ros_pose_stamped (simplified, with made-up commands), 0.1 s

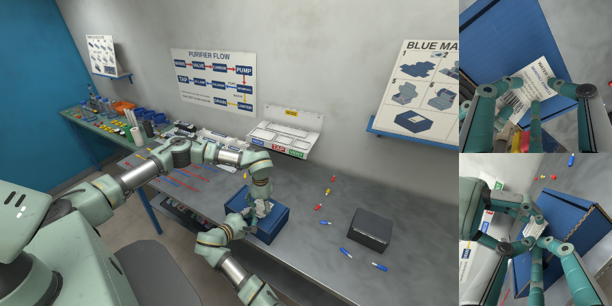R 540 70 102, 93 9 -35, -35 -4 -94, 2, tips 0 -8 148, 6 7 148, -6 8 147. L 602 75 98, 8 0 -100, 99 11 8, 46, tips 0 31 146, 27 -16 146, -26 -15 146. Base. Camera 168 -281 784, 51 62 -59, 74 -67 -8
right_pose: {position: {x: 0.5401, y: 0.0702, z: 0.1015}, orientation: {x: -0.608, y: 0.552, z: -0.384, w: 0.422}}
right_gripper: {position: 0.0022}
right_thumb: {thumb_x: 0.0000, thumb_y: -0.0081, thumb_z: 0.1476}
right_index: {index_x: 0.0065, index_y: 0.0068, index_z: 0.1477}
right_middle: {middle_x: -0.0064, middle_y: 0.0076, middle_z: 0.1472}
left_pose: {position: {x: 0.6019, y: 0.0753, z: 0.0979}, orientation: {x: 0.667, y: 0.744, z: 0.030, w: 0.030}}
left_gripper: {position: 0.0459}
left_thumb: {thumb_x: 0.0000, thumb_y: 0.0311, thumb_z: 0.1463}
left_index: {index_x: 0.0272, index_y: -0.0158, index_z: 0.1463}
left_middle: {middle_x: -0.0263, middle_y: -0.0150, middle_z: 0.1461}
base: {forward: 0.0000, left: 0.0000, turn_left: 0.000}

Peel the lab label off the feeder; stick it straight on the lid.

right_pose: {position: {x: 0.5393, y: 0.0704, z: 0.1057}, orientation: {x: -0.607, y: 0.550, z: -0.385, w: 0.424}}
right_gripper: {position: 0.0065}
right_thumb: {thumb_x: 0.0000, thumb_y: -0.0121, thumb_z: 0.1466}
right_index: {index_x: 0.0094, index_y: 0.0068, index_z: 0.1467}
right_middle: {middle_x: -0.0094, middle_y: 0.0086, middle_z: 0.1462}
left_pose: {position: {x: 0.6019, y: 0.0765, z: 0.0907}, orientation: {x: 0.667, y: 0.743, z: 0.033, w: 0.030}}
left_gripper: {position: 0.0471}
left_thumb: {thumb_x: 0.0000, thumb_y: 0.0313, thumb_z: 0.1463}
left_index: {index_x: 0.0271, index_y: -0.0155, index_z: 0.1464}
left_middle: {middle_x: -0.0280, middle_y: -0.0168, middle_z: 0.1485}
base: {forward: 0.0001, left: 0.0000, turn_left: 0.000}
